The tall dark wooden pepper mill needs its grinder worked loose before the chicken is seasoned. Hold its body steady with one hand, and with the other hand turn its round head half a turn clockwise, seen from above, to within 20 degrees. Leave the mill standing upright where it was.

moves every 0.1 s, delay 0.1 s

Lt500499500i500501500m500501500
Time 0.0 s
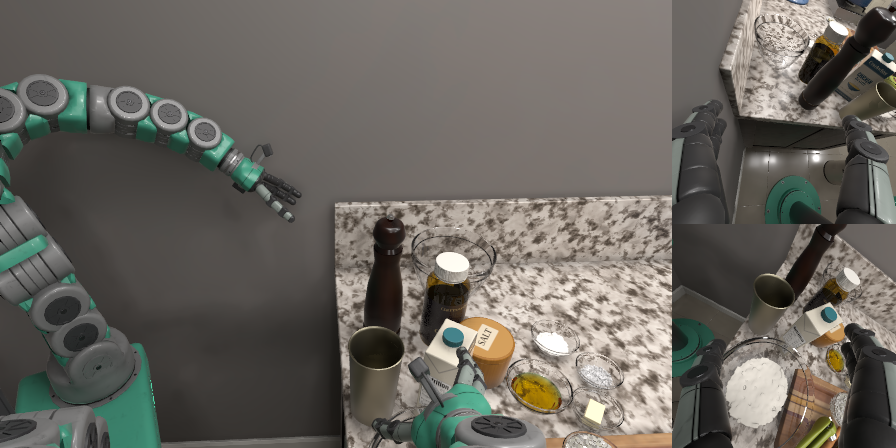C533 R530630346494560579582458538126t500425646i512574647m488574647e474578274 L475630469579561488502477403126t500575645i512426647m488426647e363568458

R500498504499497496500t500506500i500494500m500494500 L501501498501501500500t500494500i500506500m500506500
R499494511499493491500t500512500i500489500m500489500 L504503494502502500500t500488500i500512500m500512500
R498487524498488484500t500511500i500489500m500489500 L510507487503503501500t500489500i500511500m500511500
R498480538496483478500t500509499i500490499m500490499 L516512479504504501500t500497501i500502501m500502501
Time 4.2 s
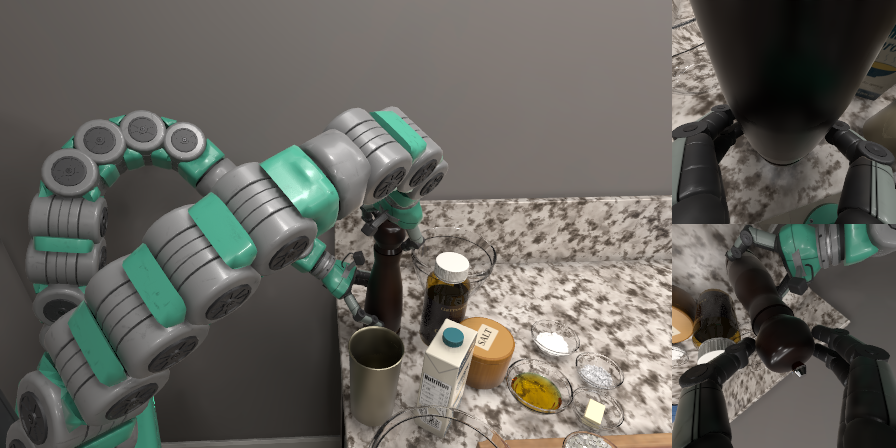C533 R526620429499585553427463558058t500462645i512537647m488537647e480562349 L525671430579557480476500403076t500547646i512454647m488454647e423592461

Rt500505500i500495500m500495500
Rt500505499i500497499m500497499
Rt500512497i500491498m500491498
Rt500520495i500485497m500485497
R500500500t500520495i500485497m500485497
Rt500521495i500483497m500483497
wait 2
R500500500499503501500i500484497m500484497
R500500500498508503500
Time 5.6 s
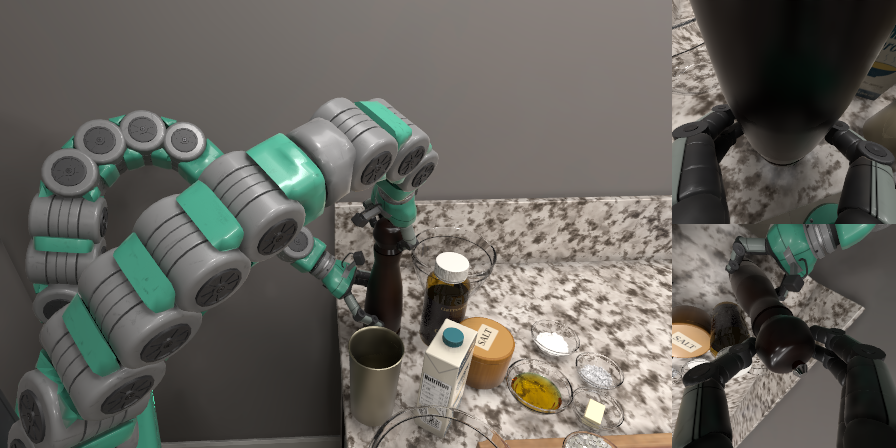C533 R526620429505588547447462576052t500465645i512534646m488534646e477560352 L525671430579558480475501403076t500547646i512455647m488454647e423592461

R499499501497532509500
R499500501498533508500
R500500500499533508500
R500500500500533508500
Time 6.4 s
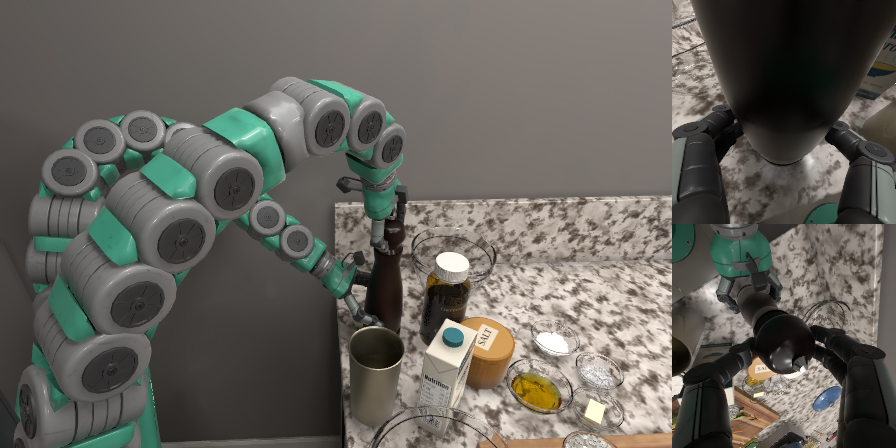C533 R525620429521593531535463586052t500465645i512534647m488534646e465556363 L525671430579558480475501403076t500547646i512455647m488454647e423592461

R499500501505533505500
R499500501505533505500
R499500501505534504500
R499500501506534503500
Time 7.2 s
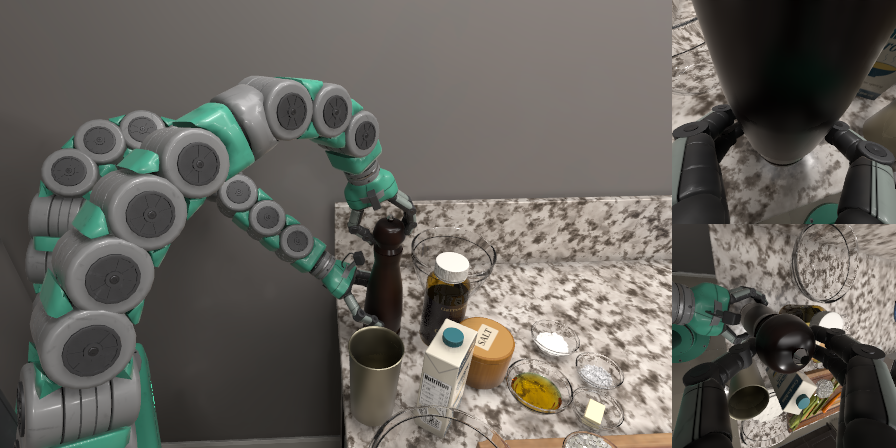C533 R525620429536592518592462510052t500465645i512534647m488534646e454558373 L525671430579558480475501403076t500547646i512455647m488454647e423592461

R499500501509532498500
R499500501509531497500
R499500501509529496500
R499501501508525496500
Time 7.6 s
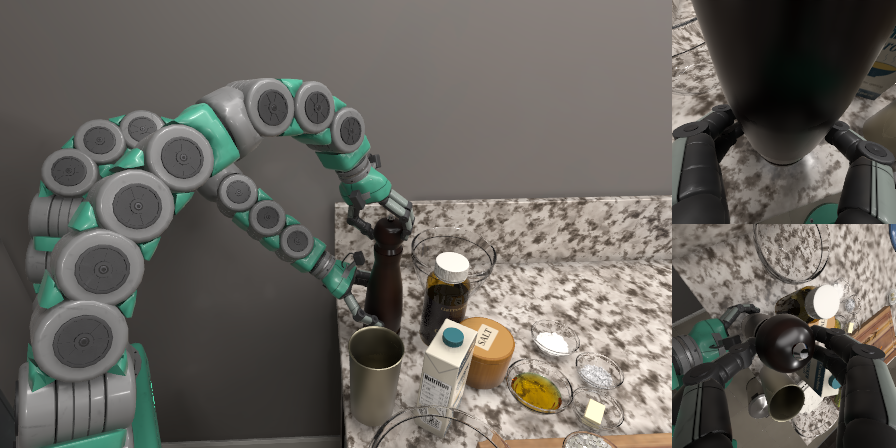C533 R525620429544589510585462463052t500465645i512534647m488534646e448560379 L525671430579558480475501403076t500547646i512455647m488454647e423592461

R500500500505517496500
R500500500503510497500
R500500500502505499500
hold
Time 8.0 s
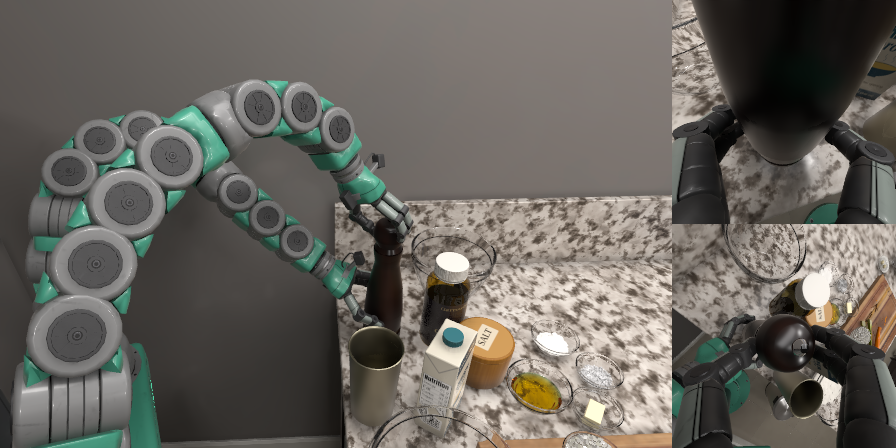C533 R525620429551586504569462438052t500465645i512534647m488534646e444563383 L525671430579558480475501403076t500547646i512455647m488454647e423592461

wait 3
Rt500515497i500487497m500488498 Lt500484499i500513499m500513499
Rt500505499i500496499m500496499 Lt500495500i500504500m500505500
Rt500499500i500501500m500501500 Lt500501500i500499500m500499500
Rt500499500i500502500 Lt500501500i500499500m500499500
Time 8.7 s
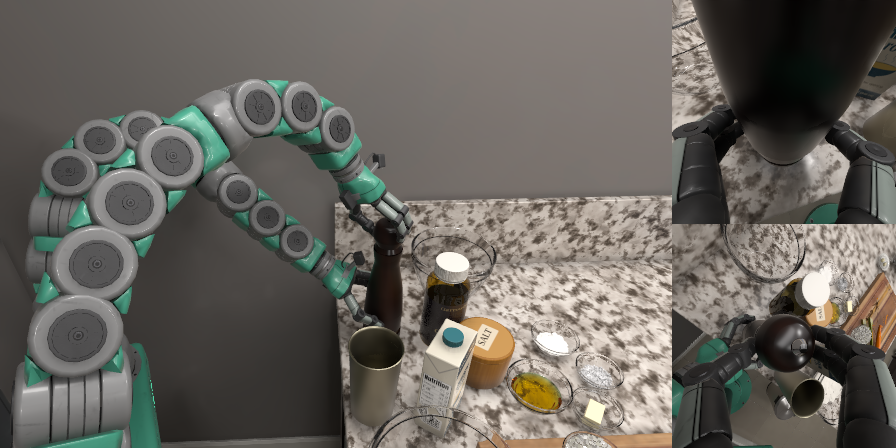C533 R525620429550586504569463438054t500463645i512535647m488534646e444563383 L525671430579558480475501403078t500549646i512454647m488453647e423592461

Rt500499500i500502500m500502500 Lt500501500i500498500m500498500
Rt500499500i500503500m500503500 Lt500502500i500498500m500498500
Rt500496500i500505500m500505500 Lt500505500i500494500m500495500
Rt500495500 Li500495500
Lt500503500
Rt500499500m500502501
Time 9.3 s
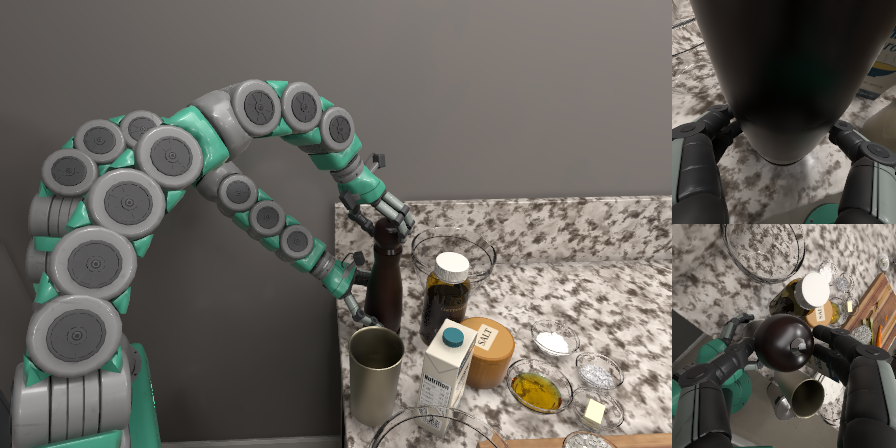C533 R525620429551586504568463437063t500459645i512540647m488539646e444563383 L525671430579558480475500403088t500554646i512449647m488448647e423592461

Rt500498500i500503500m500504501 L499499500t500501500i500498500m500498500
R497495500501500499500t500493500i500508500m500509500 L495496501500500501500t500506500i500493500m500493500
R493489499t500490500i500511500m500511500 L490492503500500503500t500511500i500489500m500489500
R486479497501501499500 L481485505501500504500t500509500
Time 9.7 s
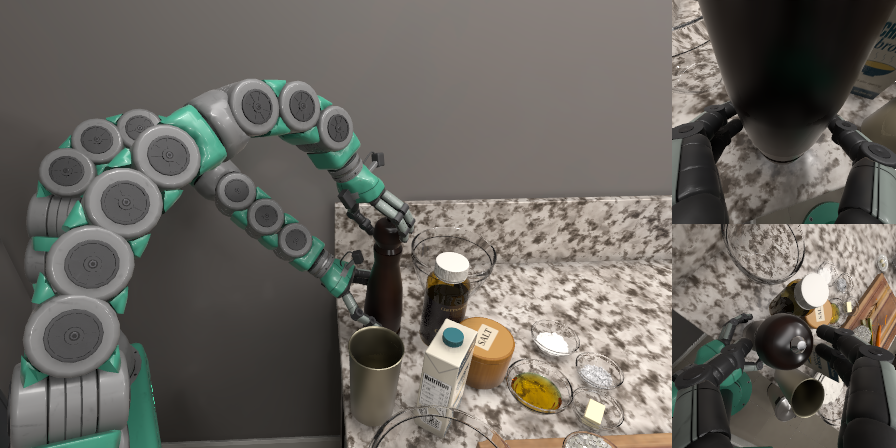C533 R524620429551586504568463437071t500455645i512543647m488543647e443563382 L524671430579558480476500403093t500556646i512445647m488445647e422591461

R479470495501501499500t500495500 L473477506501500505500
R471463491502500498500 L467468508501500506500
R468464487 L466466508501500507500
R474474488501500499500 L474471507501500505500
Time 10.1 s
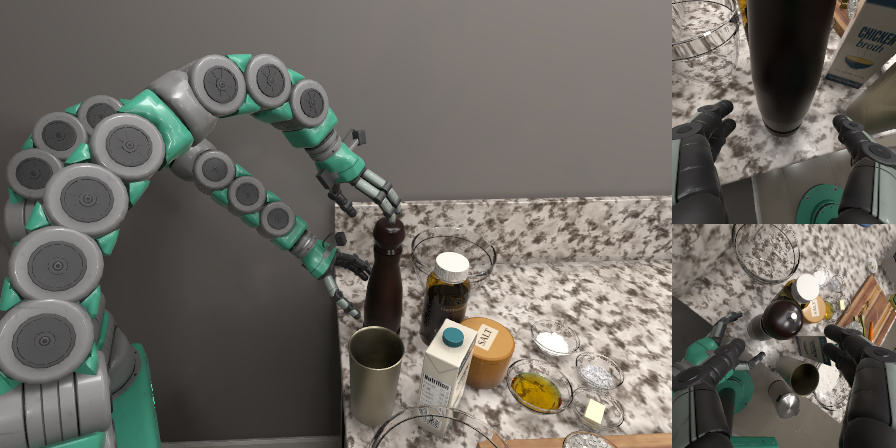C533 R514606426553584507567463436087t500447645i512552647m488552647e435557378 L511660433575564482476500403111t500565646i512437647m488437647e412579455

R483485491 L484482504501501504500
R492494495 L493491502500501503500
hold
hold
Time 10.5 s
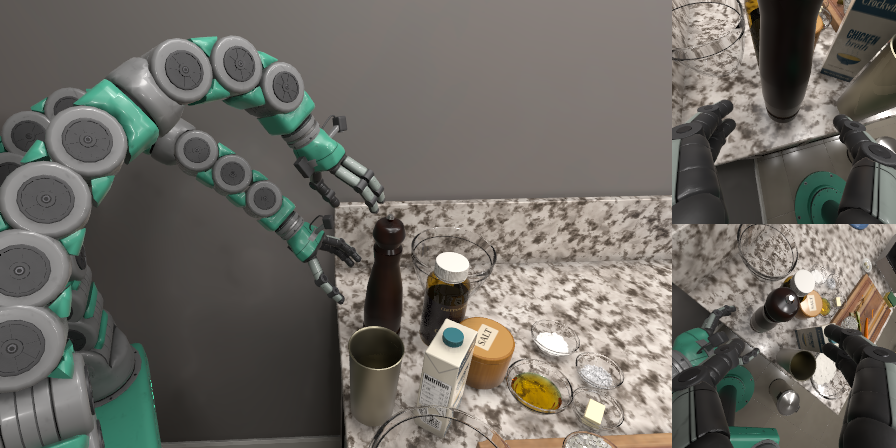C533 R508600423554584507567463436088t500447645i512552647m488552647e426554373 L505653435571568482476500403111t500565646i512437647m488437647e403571450

hold
hold
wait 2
L499500500
hold
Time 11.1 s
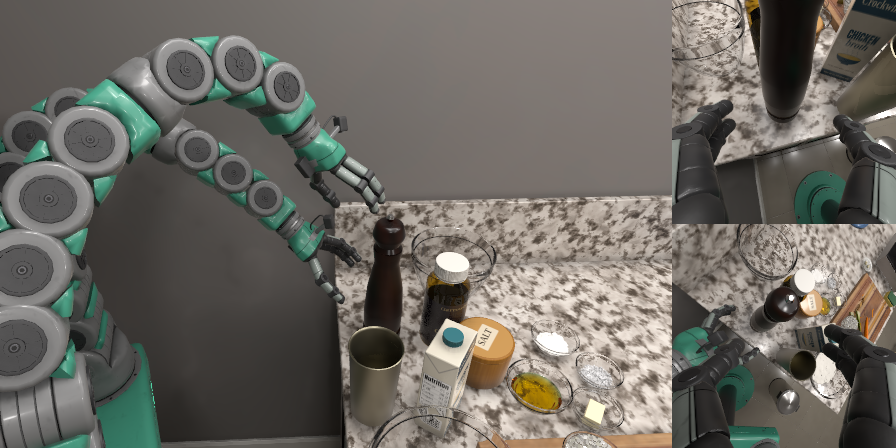C533 R508600423554584507567463436088t500447645i512552647m488552647e427554373 L505653435571568482476500403111t500565646i512437647m488437647e403571450

hold
hold
hold
hold
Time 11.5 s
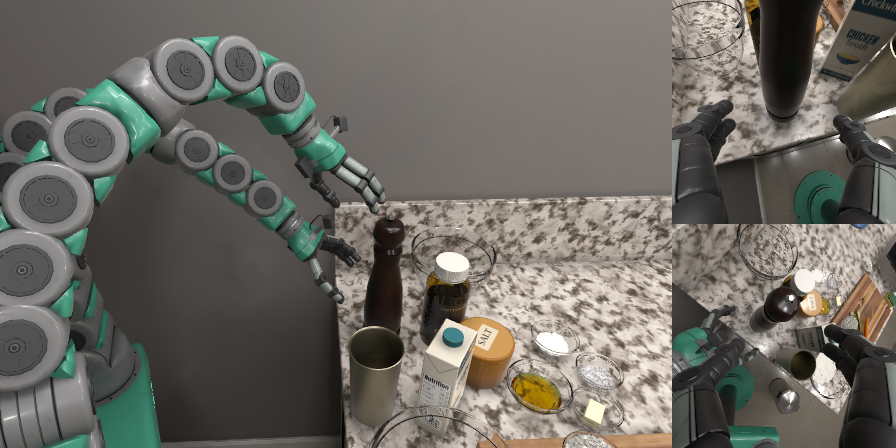C533 R508600423554584507567463436088t500447645i512552647m488552647e427554373 L505653435571568482476500403111t500565646i512437647m488437647e403571450

hold
hold
hold
hold
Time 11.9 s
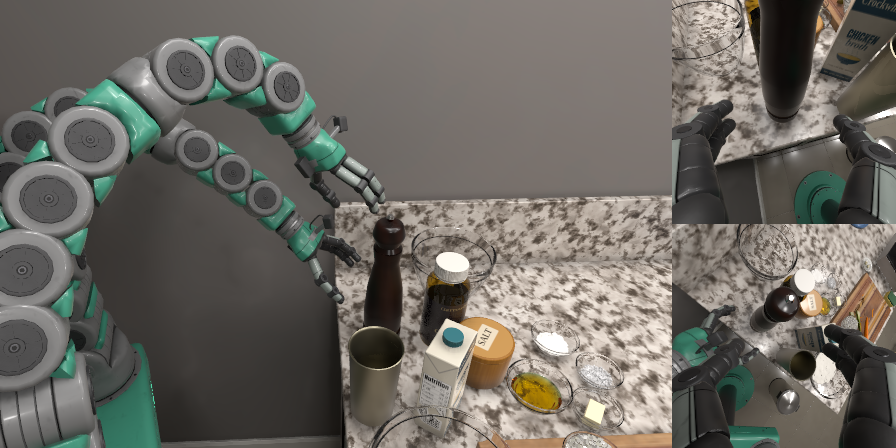C533 R508600423554584507567463436088t500447645i512552647m488552647e427554373 L505653435571568482476500403111t500565646i512437647m488437647e403571450

done
